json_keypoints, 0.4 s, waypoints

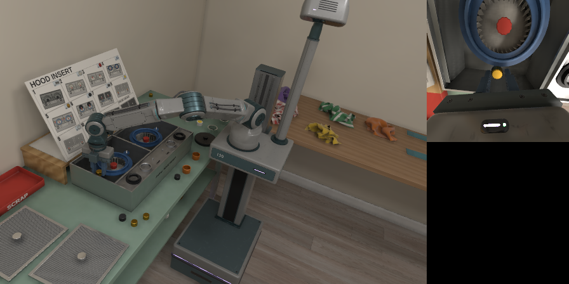R 575 -436 935, 1 1 -100, -24 97 0, 31. Base. Camera 1362 277 1834, -79 -26 -56, -41 90 16
{"arm": {"points": [573.9, -437.2, 1055.4, 580.9, -461.0, 935.3, 568.7, -411.9, 935.5]}, "base": [0.0, 0.0, 0.000]}

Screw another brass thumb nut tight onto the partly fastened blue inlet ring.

{"arm": {"points": [574.5, -435.5, 1071.0, 580.6, -459.7, 951.0, 568.4, -410.6, 951.1]}}
